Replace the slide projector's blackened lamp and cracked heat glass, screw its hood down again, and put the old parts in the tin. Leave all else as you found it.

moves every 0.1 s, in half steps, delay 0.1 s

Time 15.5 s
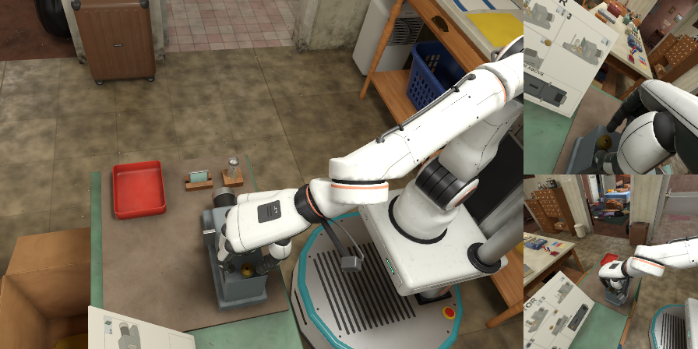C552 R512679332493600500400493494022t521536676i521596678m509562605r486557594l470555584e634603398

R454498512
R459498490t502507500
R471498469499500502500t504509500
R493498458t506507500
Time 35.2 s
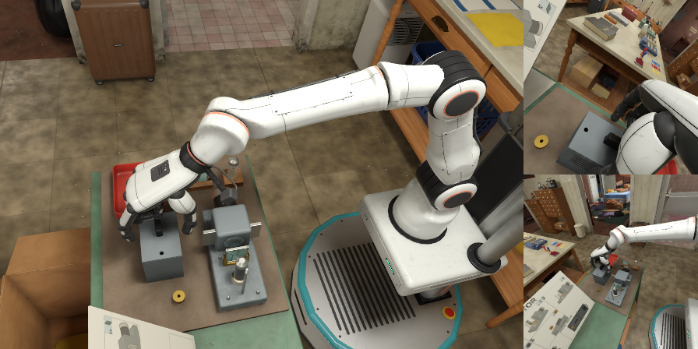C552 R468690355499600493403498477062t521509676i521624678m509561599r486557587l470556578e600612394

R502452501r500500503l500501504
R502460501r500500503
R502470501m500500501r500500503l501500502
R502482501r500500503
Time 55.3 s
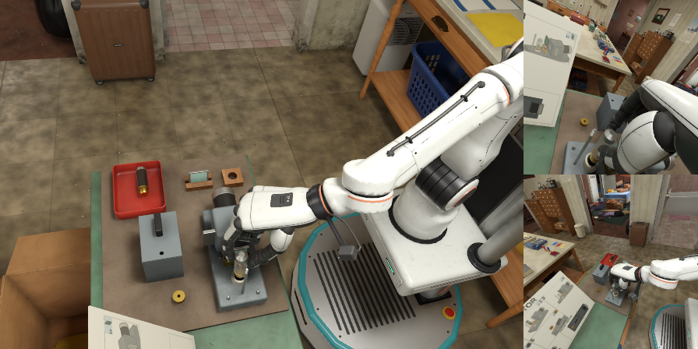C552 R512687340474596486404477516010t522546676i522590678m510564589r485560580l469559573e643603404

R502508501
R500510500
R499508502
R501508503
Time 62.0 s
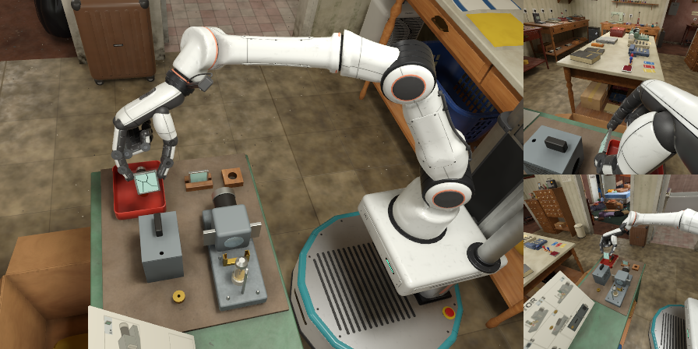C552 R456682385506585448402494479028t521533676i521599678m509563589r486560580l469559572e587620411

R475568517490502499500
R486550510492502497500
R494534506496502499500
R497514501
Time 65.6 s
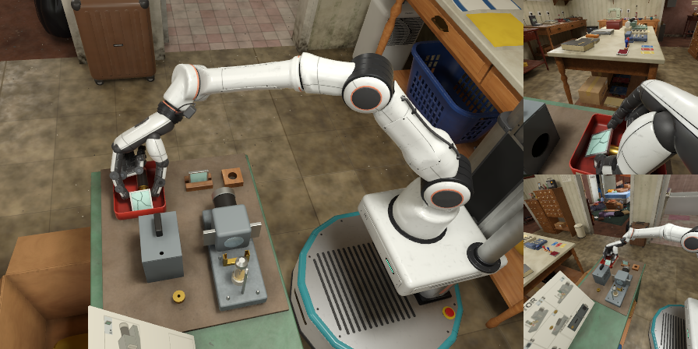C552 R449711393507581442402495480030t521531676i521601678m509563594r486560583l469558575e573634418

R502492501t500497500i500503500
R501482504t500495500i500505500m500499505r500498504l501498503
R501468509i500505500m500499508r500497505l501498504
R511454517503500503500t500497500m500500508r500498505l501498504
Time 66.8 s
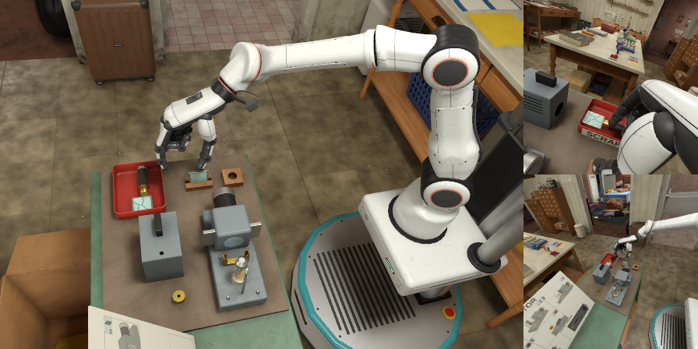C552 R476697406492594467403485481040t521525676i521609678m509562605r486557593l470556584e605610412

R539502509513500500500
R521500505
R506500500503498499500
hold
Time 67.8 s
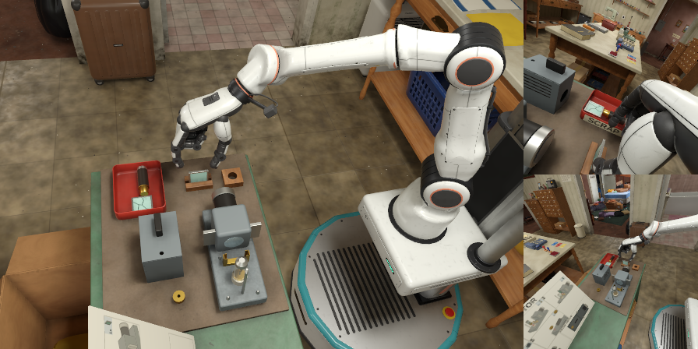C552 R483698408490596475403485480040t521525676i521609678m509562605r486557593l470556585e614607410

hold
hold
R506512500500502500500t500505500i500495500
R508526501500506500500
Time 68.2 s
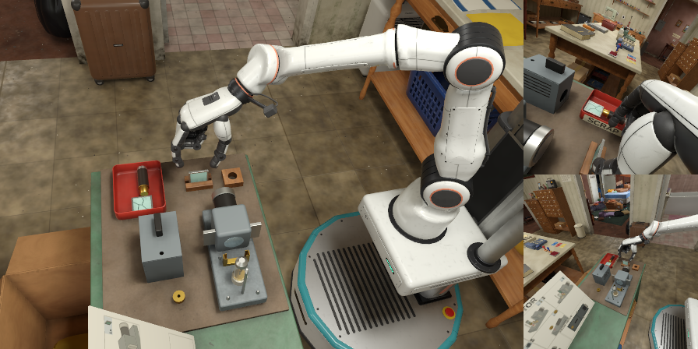C552 R483698409490596475403485480040t521525676i521609678m509562605r486557593l470556585e614607410

R508534501t500505500i500495500
R506530502500504500500t500504500i500495500
R504524501500502500500t500503500
R502514501t501503500i500495500
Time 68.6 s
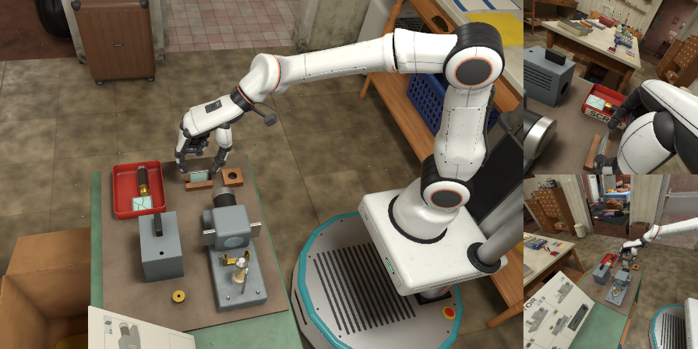C552 R484704409490596475403485483031t521530676i522603678m509562605r486557593l470556585e613607410

R503508499t501503500i499500500
Rt500501500i500498500
Rt500507499i501491498m500500497r500501498l501500498
R502498501t501514497i502484496m500500495r500500496l501500496
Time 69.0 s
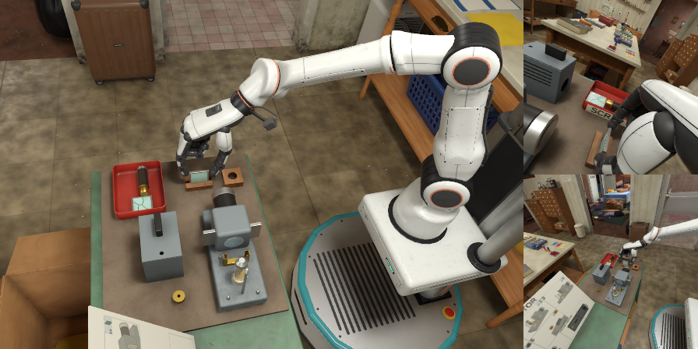C552 R484706409490596475403485483029t522532676i521602678m509562605r486557593l470556585e613607410

R502496501t501516497i502483496r500500496
R502484501t501517497i502484497m500500495r500500496l501501496
R501470498m500500496r500500496l501501496
R503456497m500500496r500501496
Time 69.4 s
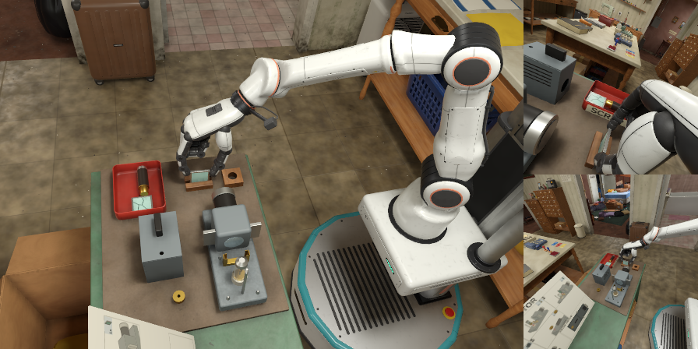C552 R484705409490596475403485483027t522533676i522599677m509562599r486557589l470556580e613607410

R505448491m500500496r500501496l500501497
R508436482m500500496r499501496l500501497
R512426472500498500500m500500496r499501496l500501497
R518418460m500501496l500501497
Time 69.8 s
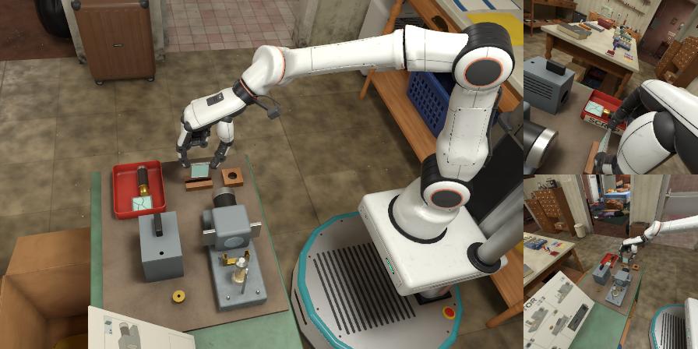C552 R485695407489596475403485483027t521533677i522599678m509562593r486558583l470558576e618605408

R525416447499498497500
R530430430m500501498r500502498l500501499
R535448417499498497500
R540470408
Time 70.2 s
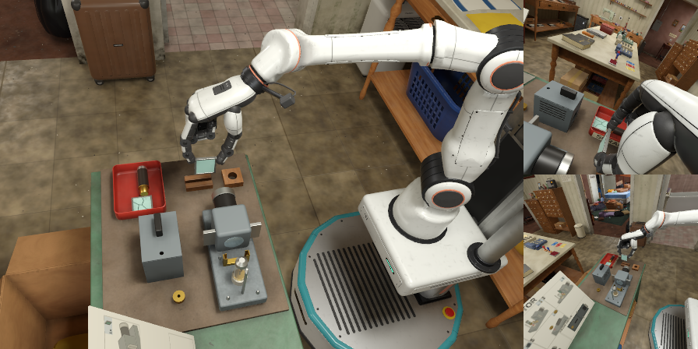C552 R490678396490596475403485483027t521533677i522599678m509563589r486559580l469559573e628603404

R541482404499496497500r499502499
R541492404
R542498402
R543500405498498499500
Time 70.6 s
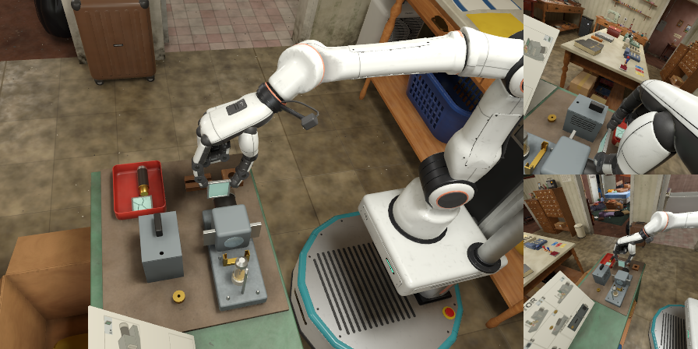C552 R498674375491596474403486481027t521533677i522599678m509564589r485561579l469559572e638603402

R542500409
R537506418498498499500
R528520436
R517536463
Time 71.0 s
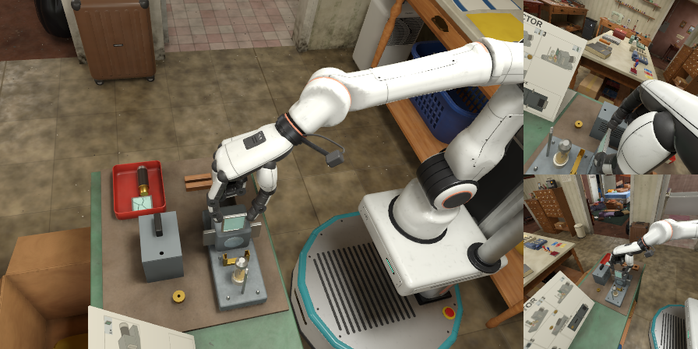C552 R507674355492596474403486481027t521533677i522599678m509564589r485561579l469560572e644603403

R508548484
R503544497
R501532503
R501516504498500499500
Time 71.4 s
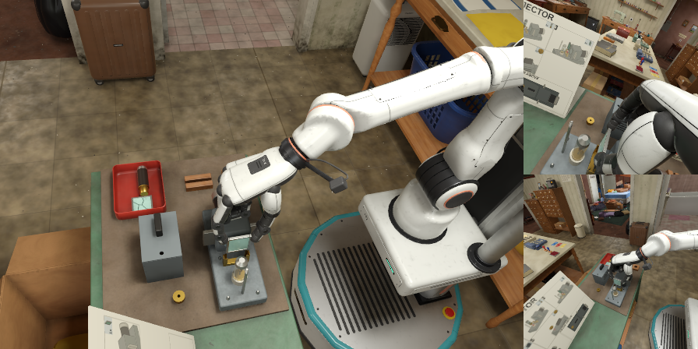C552 R509683350492596474403487480027t521533677i522599678m509564589r485561579l469560572e643603403

hold
hold
hold
R500500500
R498502499501502498500
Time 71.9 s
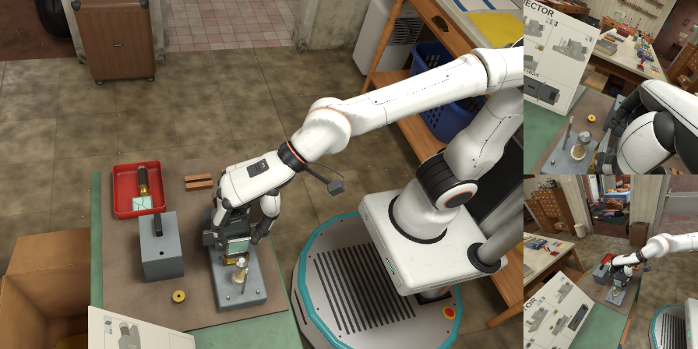C552 R509686350493596473403487480027t521533677i522599678m509564589r485561579l469560572e643603403

R499504502501502496500
R499506502
R499508502
R502510501
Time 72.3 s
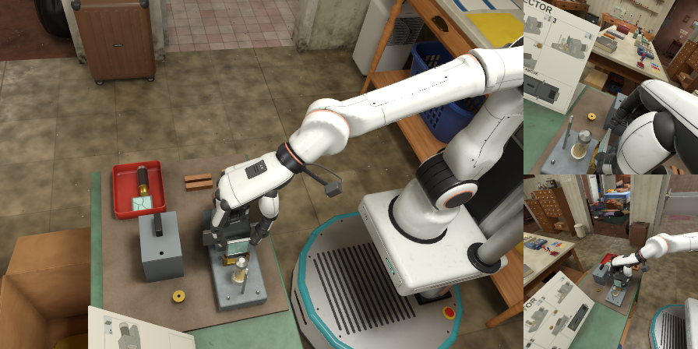C552 R509687350494596474402489481027t521533677i522599678m509564589r485561579l469560572e641603403

R502508501
R502508501
R501510503
R501510503
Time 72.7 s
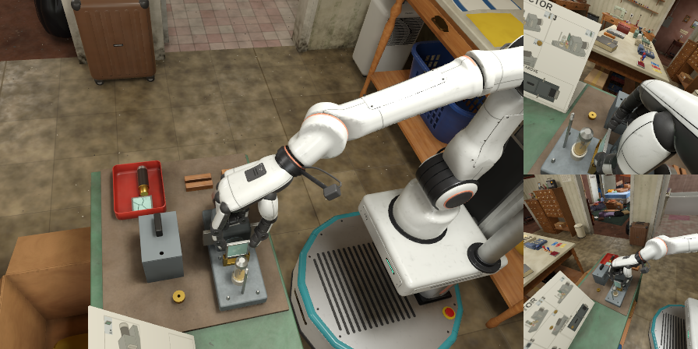C552 R509689350494596474402489481027t521533677i522599678m509564589r485561579l469560572e641603402

R499508502
R500508500
R502508501
R502508501
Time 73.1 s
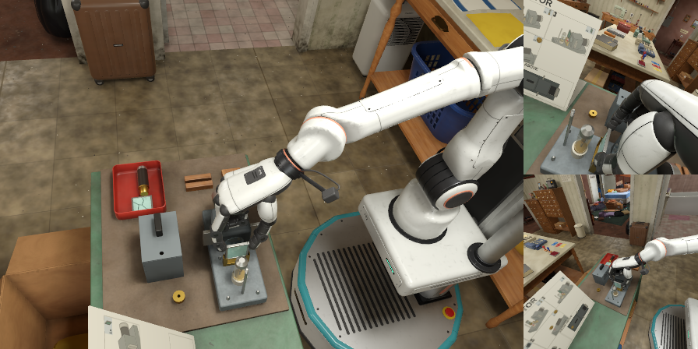C552 R509691350494596474402489481027t521533677i522599678m509564589r485561579l469560572e640603402

R501508503
R501510503
R502510501
R500510500
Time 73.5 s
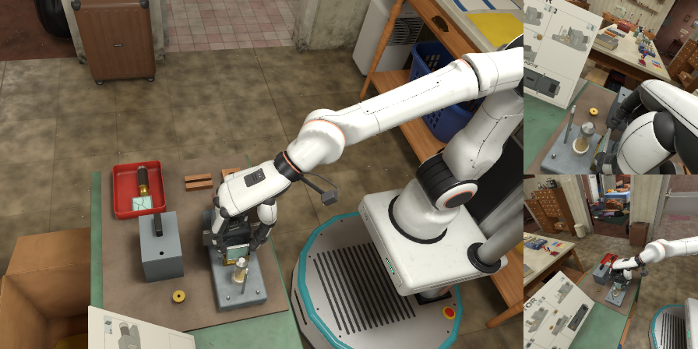C552 R509693350494596474402489481027t521533677i522599678m509564589r485561579l469560572e639603402

R500506500
hold
hold
R501500503t500509498i501492498
R501502503t500499500i500499500
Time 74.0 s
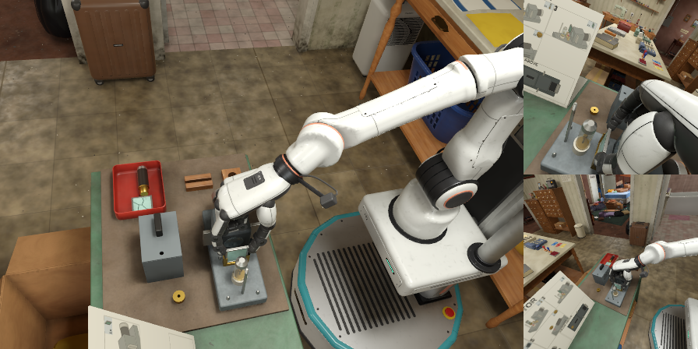C552 R509695350494596474402489481027t521533677i522599678m509564589r485561579l469560572e639603402

R502500501i500501500
Rt500499500i500501500
R500496500t500498500i500502500
R499494502t500497500i500502500
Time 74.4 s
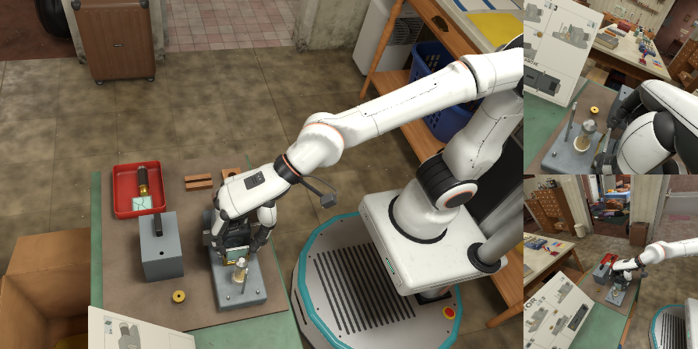C552 R509695350494596474402489481030t521531677i522601678m509564589r485561579l469560572e639603402

R501484503t500491500i500508500m500499506r500498505l501497503
R502470501t500487500i500513500m500499508l500498504
R498452499502500501500t500484500i500517500m500500508r500497509l501498508
R492442499505500498500t500484500i499517500m500500508r500499506l501499506
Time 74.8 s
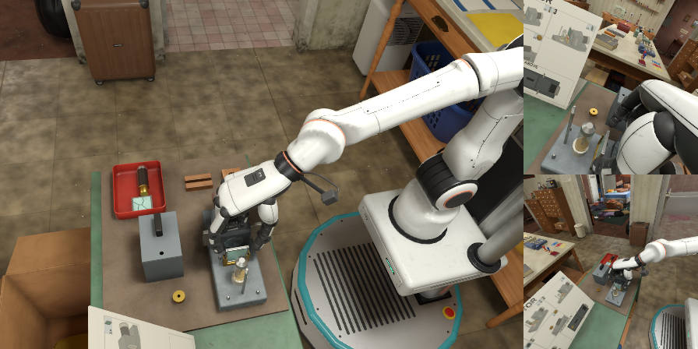C552 R509692350494596474402489481043t521522677i522610678m509562594r486559583l469557575e640603402

R465442503510498497500t500488500m500499508r500500505l500500504
R432452506512496496500i500506500r500500503l500500502
R408474510514496496500t500498500r500500503l501500502
R399492512511498498500m500500501r500500503l501500502
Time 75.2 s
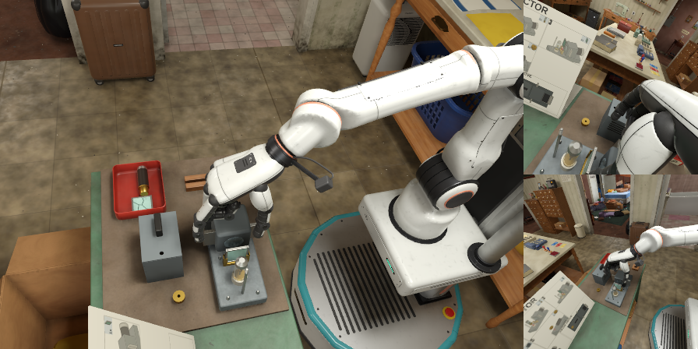C552 R502680351496598480403492479068t521506677i521627678m509562604r486558591l469556582e634603401

R399500510511498499500r500499502l501500502
R401500510511498499500l501499501
R416500509508500501500
R432498508506500502500
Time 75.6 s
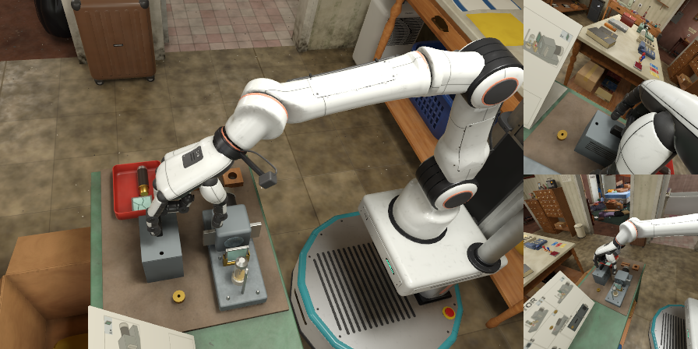C552 R480680353500599489403497477068t521505677i521628678m509562605r486557594l470556584e612607396

R451498506
R469498504503500503500
R487498502
hold
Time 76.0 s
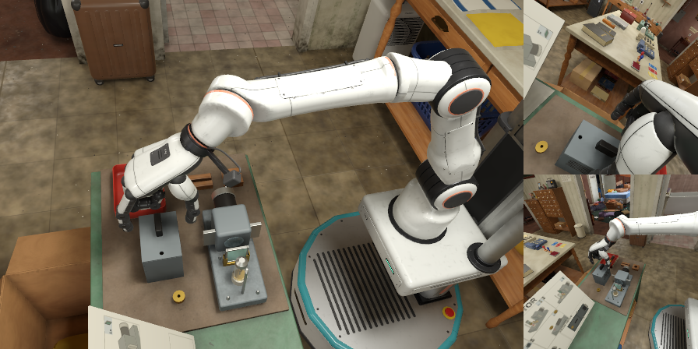C552 R468680355500600492403498477068t521505677i521628678m509562605r486557594l470555584e601612394

R502498501499500502500
hold
R501500503t500502500i500497500
R501510503t500505500i500495500
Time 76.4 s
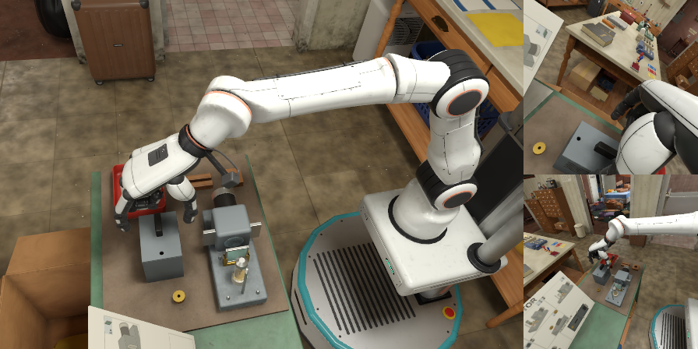C552 R468680355499600493403497477068t521505677i521628678m509562605r486557594l470555584e601612394

R502522501i500495500
R502530501t500504500i500495500
R502534501t500504500i500495500
R501534503t500504500i500495500
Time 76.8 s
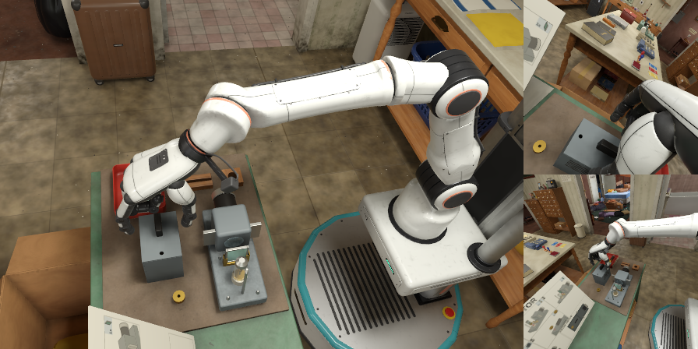C552 R468684355499600493403497477061t521510677i522622678m509562605r486557594l470555584e601612394

R501532503t500504500i500495500
R501526503t500504500i500495500
R504522501t500504500i500495500
R502514501t500504500i499500500
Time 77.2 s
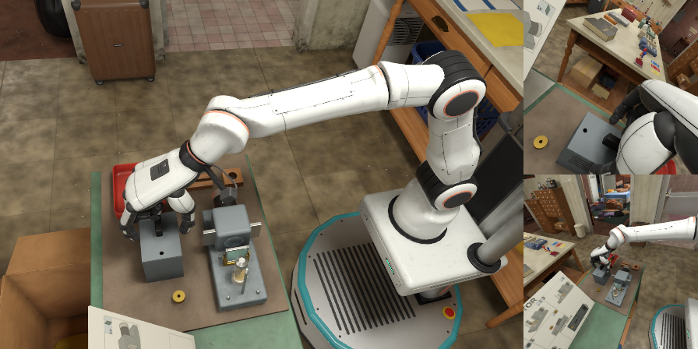C552 R468692355499600493403497476052t521515677i522615678m509562605r486557594l470555584e600612394

R502508501t500499500i500499500
R502504501t501506500i501492500m500500499r500500499l500500499
Rt501514499i502485499m500500495r500500496l500500496
Rt501519498i502480498r500500496l501501496
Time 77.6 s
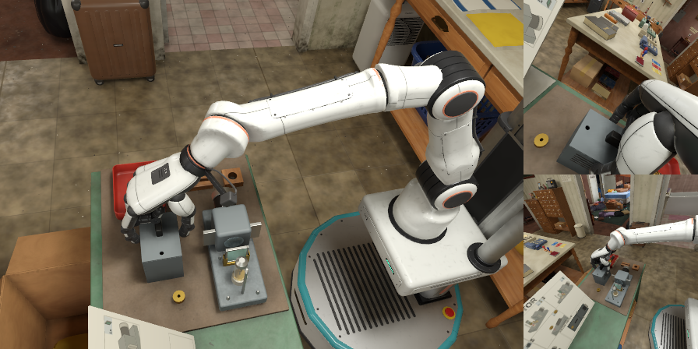C552 R468694355499600493403497477051t521516677i521615678m509562605r486557593l470555584e599612394

Rm500500495r500500496l501501496
R502498501t500520498i501479497m500500496r500500496l501501496
R502486501m500500496r500501496
R502472501m500500496r500501496l500501497
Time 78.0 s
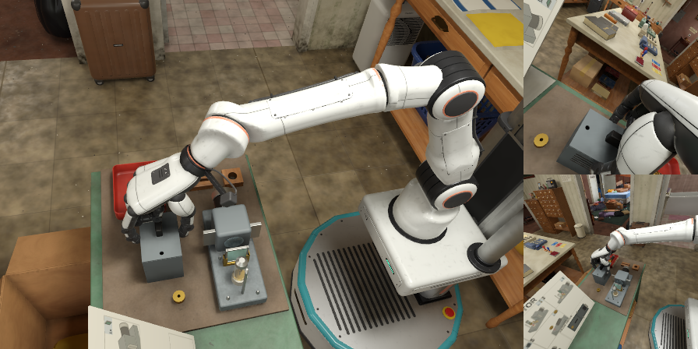C552 R468694355499600493403497477049t521518677i521613678m509562598r486557588l470556579e599612394

R502450501t501520498m500500496r500501496l500501497
R502436501m500500496r500501496l500501497
R502416501m500501496r500501497l500501497
R502402501
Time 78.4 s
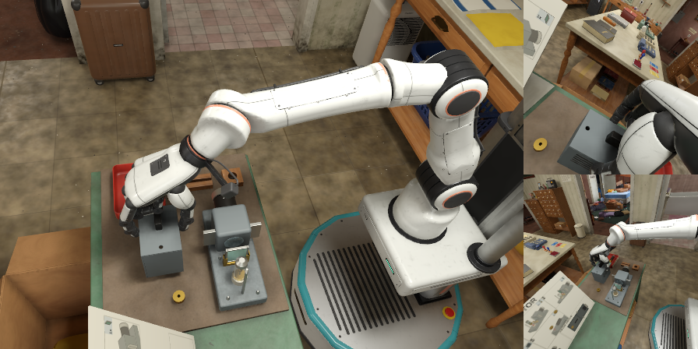C552 R468685355499600493403497477049t521518677i521613678m509562593r486558582l470558574e601612394

R509394499m500502498r499502498l500501499
R521398495
R547412487
R575432479m500500499r500502499
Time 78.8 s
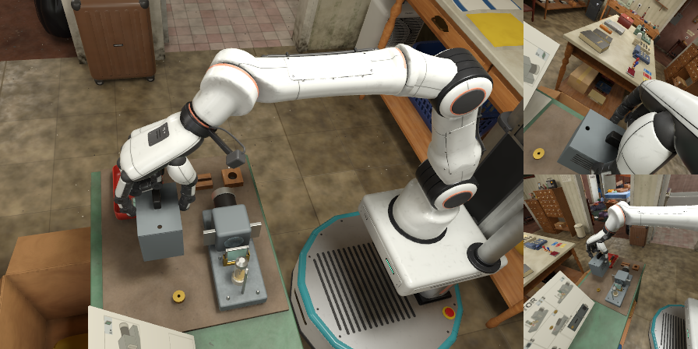C552 R470664354499600492403497477050t521518677i521613678m509564590r486559580l469559572e603611394

R594454473500498500500
R601472471
R601486471
R598490473
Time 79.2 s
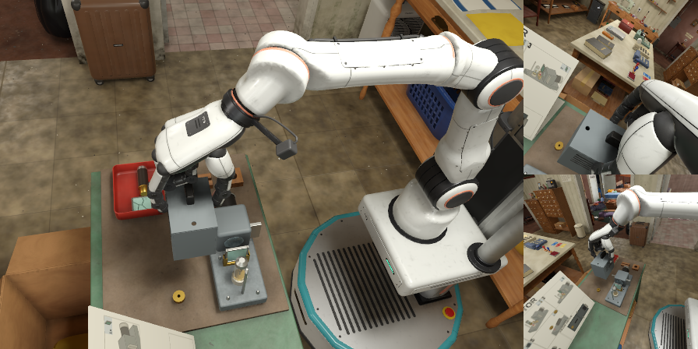C552 R488653349498600492403496477050t521518677i521613678m509564589r486561579l469559572e619605396

R586494477
R570494480
R551496486
R535498491
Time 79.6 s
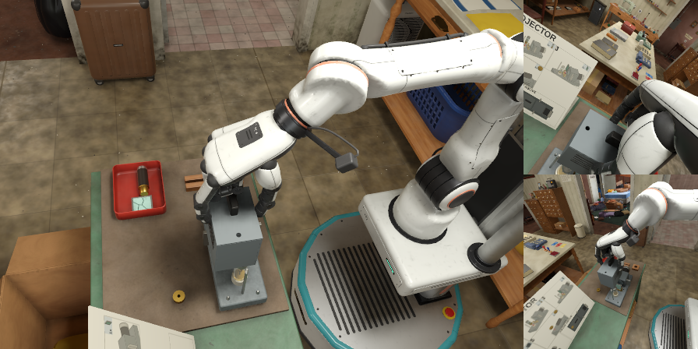C552 R506652343497600492403496477050t521518677i521613678m509564589r486561579l469559572e634603400

R518500496
hold
hold
hold
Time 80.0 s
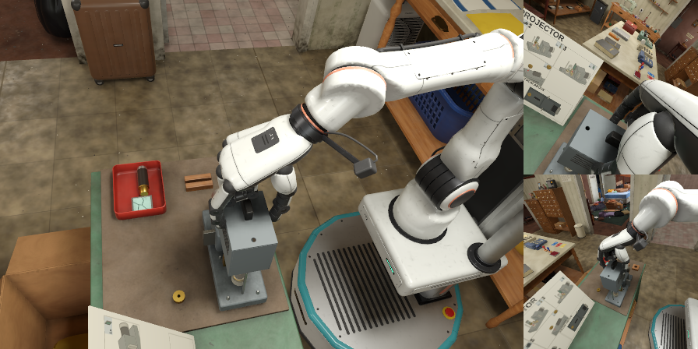C552 R511652342498600493403496476050t521518677i521613678m509564589r486561579l469559572e637603401

hold
R499510502
R499524502499500497500
R499542502
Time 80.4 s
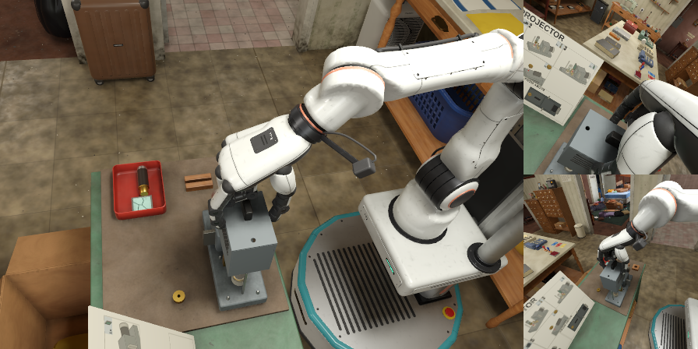C552 R511653342499600492403497476050t521518677i521613678m509564589r486561579l469559572e637603401

R501556503498502499500
R501568503
R501570503
R501566503
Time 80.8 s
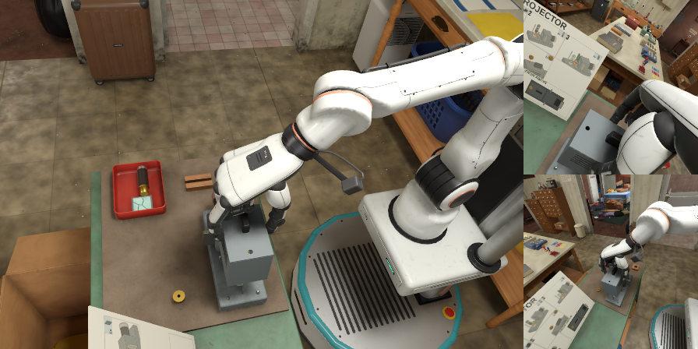C552 R510665342500600492403498477050t521518677i521613678m509564589r486561579l469559572e637603401

R502552501
R504538501
R503526503
R501512503
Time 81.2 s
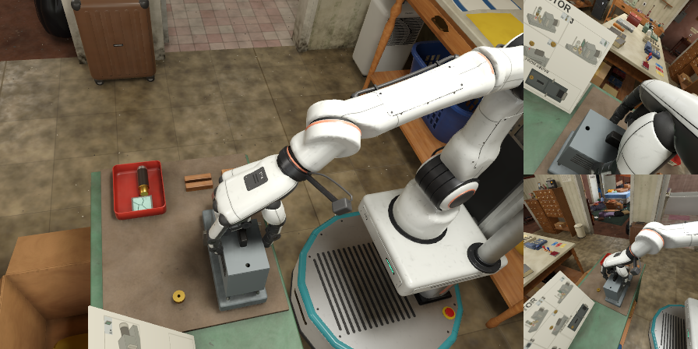C552 R510677342500600491403498477050t521518677i521613678m509564589r486561579l469559572e637603401

hold
hold
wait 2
R499500502
R499504502502500501500
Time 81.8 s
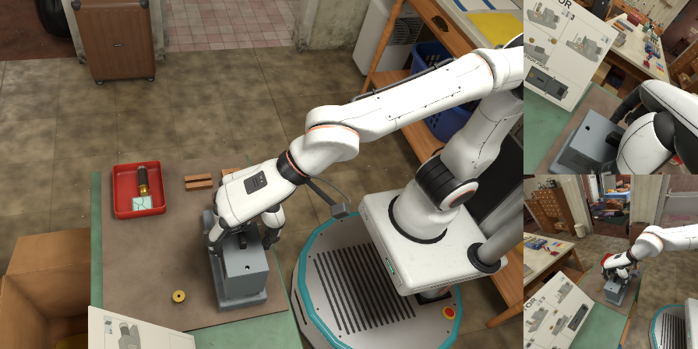C552 R510679342500600491403498477050t521518677i521613678m509564589r486561579l469559572e636603401

R501508503
R502506501
R501506503
R501508503
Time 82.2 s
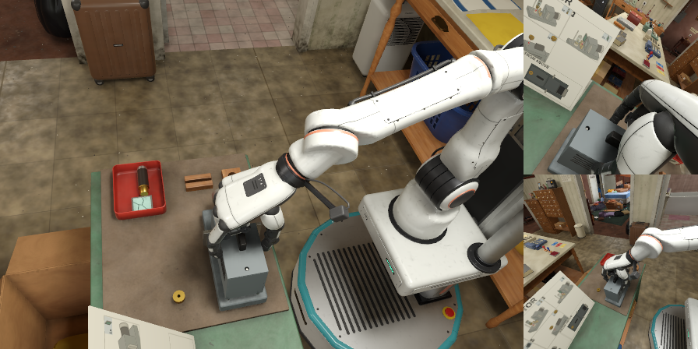C552 R510681342500600492403498477050t521518677i521613678m509564589r486561579l469559572e636603401

R501508503
R502508501
R502508501
R500508500
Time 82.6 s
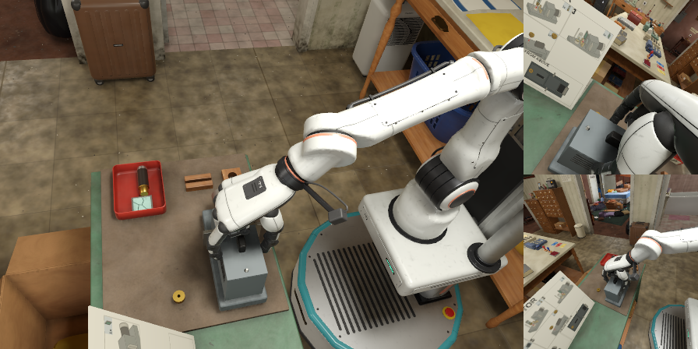C552 R510683342500600492403498477050t521518677i521613678m509564589r486561579l469559572e636603401

R499506502
R501504503
hold
hold
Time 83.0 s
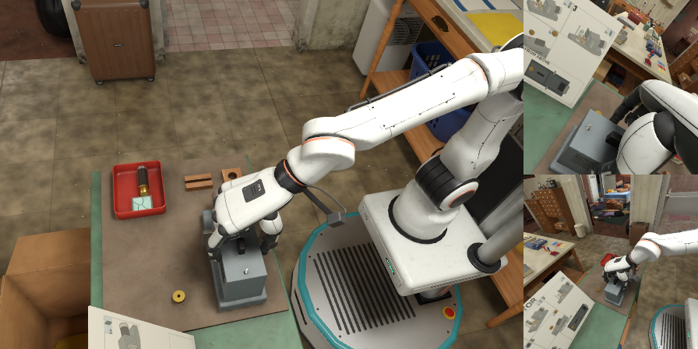C552 R510685342499600492403498477050t521518677i521613678m509564589r486561579l469559572e635603400

R502502501t500515499i502485499
Rt500505500i501495500
Rt500499500i500501500
Rt500499500i500501500
R501500503t500498500i500501500
R501496503t500498500i500502500
R501486503t500495500i500506500m500499503r500499502l500499502
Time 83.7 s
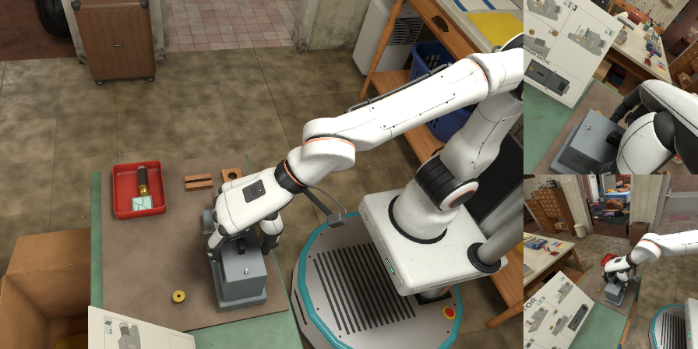C552 R510685342499600492403498477053t521515677i521615678m509564589r486561579l469559572e635603400

R500476500t500494500i500509500m500499508l500500504
R500464500i500506500m500497510r500497508l500499505
R500456500m500499510r500498505l502497507
R501452503t501500500m500500508r500496506l501497506
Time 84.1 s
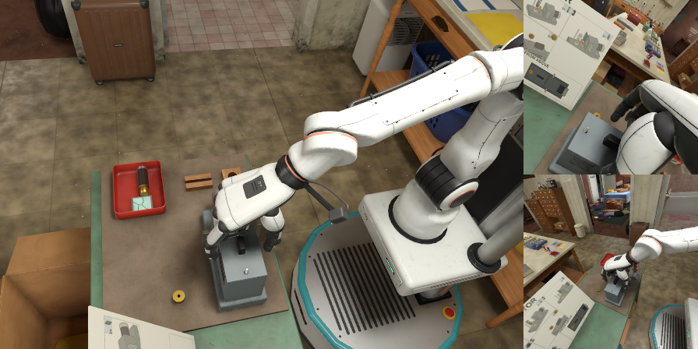C552 R510681342499600492403498477062t521510677i521624678m509562597r486559583l468559576e636603401

R501456503r500498505l501498504
R502466501l500500503
R502476501m500500501r500500503l501500502
R500488500r500501502l501500502
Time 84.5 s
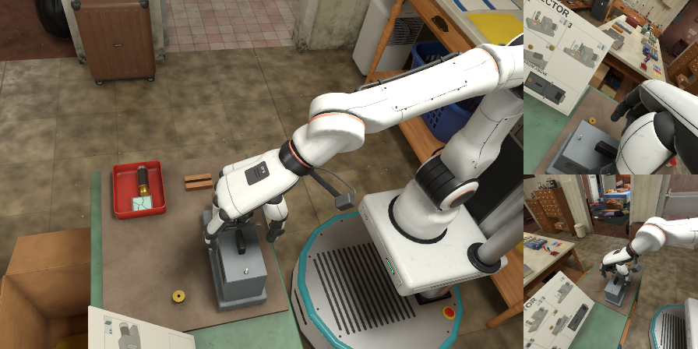C552 R510672342499600492403498477062t521509677i521624678m509562604r486556591l469555583e637603401

Rr500501502
hold
R501498503
Rt500502500i501498500
R496498501500496500500t500508500i501492500
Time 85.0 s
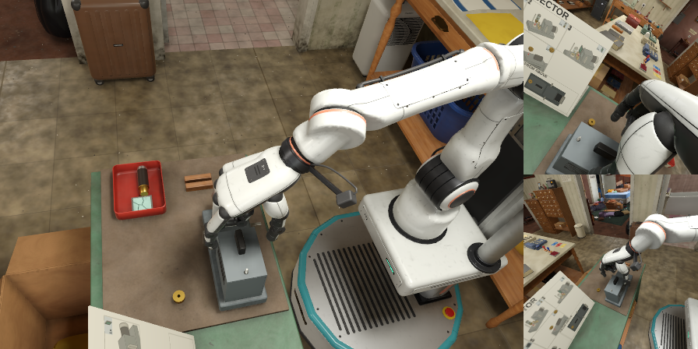C552 R510670342499600492403498477062t521509677i521624678m509562605r486557593l470555585e637603401

R491498497500490500500t500511500i500488500
R485498495499484502500t500511500i500488500
R479498493499478504500t500510500i500488500
R474498491499472502500t500509500i500488500
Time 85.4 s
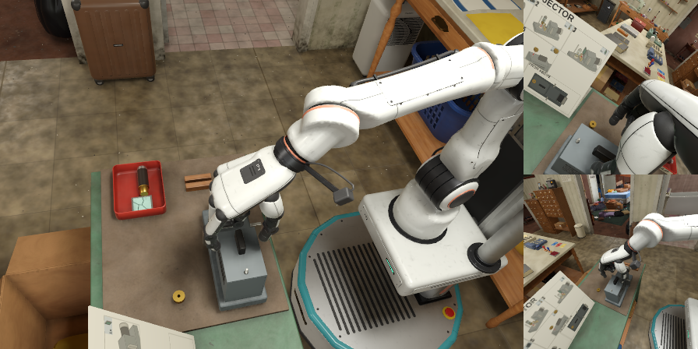C552 R508670341500600493405497470046t522520677i521612678m509562605r486557593l470555585e635603400

R468498489499468502500t500509500i500495500
R466498488499466504500t500499500
R465498490498464506500t500504499i500493499m500500499r500501499l500500499
R464498488498464506500t500502500i500497500m500500501r500500501l500500499
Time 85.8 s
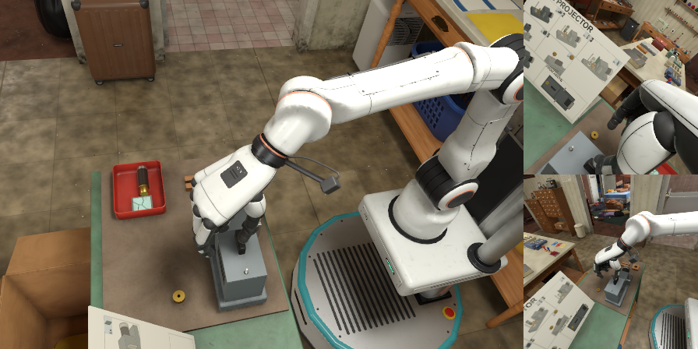C552 R502670339500600493414496448032t522529677i522603678m509562605r486557593l470555585e626604398

R464498488499464504500t500504500i500497500m500500501r500500501
R466498488499464504500t501510498i501492498m500500497r500500498l500500498
R465500490499464504500t500501500i500499500m499500500r499500500l500500501
R466502488499466504500t499499501i499503501r500500501
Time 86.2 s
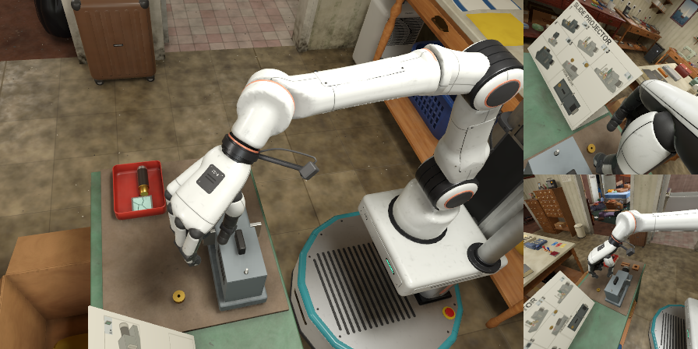C552 R494670336499600494432495427024t522534676i522596677m509562604r486557593l470555584e613607395

R465508486499466504500t499497501
R464514488499464504500l501500500
R466524488499464502500
R468544489499466502500
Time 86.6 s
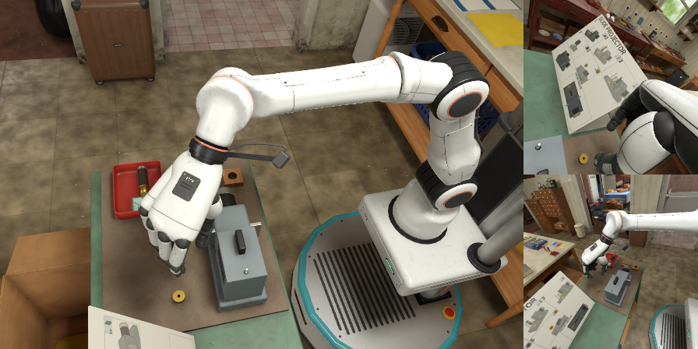C552 R486672333498600494454493411026t521534677i522599678m508561605r486557594l470555585e599613393

R472566490499472502500
R482584496499482502500
R494590500
R499582502
